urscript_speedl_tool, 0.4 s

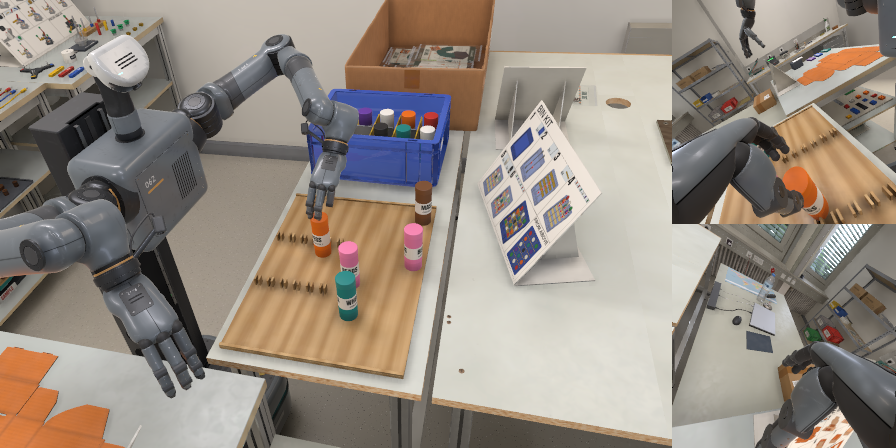R -304 667 531, 0 100 1, 63 1 -77, 96, tips 17 -13 122, 29 106 123, 6 107 125, -18 107 121. L -113 834 1092, -18 98 -7, 20 11 97, 55, tips 17 -11 124, 27 -82 125, 6 -82 125, -13 -41 66. Camera 1895, -5 63 77, 100 8 0

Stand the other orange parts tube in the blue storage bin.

speedl(in_tool([-0.001, -0.001, 0.000, 0.00, 0.00, 0.00]), a=5) # right
rq_move(0) # right
set_thumb([0.000, 0.000, 0.000]) # right
set_index([0.000, 0.000, 0.000]) # right
set_middle([0.000, 0.000, 0.000]) # right
set_ring([0.000, 0.000, 0.000]) # right
speedl(in_tool([-0.003, 0.000, 0.016, 0.00, 0.00, 0.00]), a=5) # left
rq_move(110) # left
set_thumb([0.000, 0.000, 0.000]) # left
set_index([0.000, 0.000, 0.000]) # left
set_middle([0.000, 0.000, 0.000]) # left
set_ring([0.000, 0.000, 0.000]) # left
